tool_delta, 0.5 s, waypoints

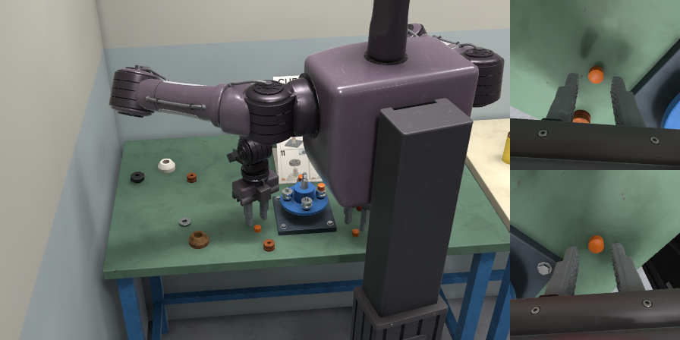R 234 1007 1238, 0 100 0, 76 0 -65, 34. L -16 1005 1259, 0 100 0, 82 0 57, 34. Base. Camera 1047, -1 56 83, 100 2 0

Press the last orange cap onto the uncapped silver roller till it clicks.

R500500500500500501500 L497501526500500500466 B500500500
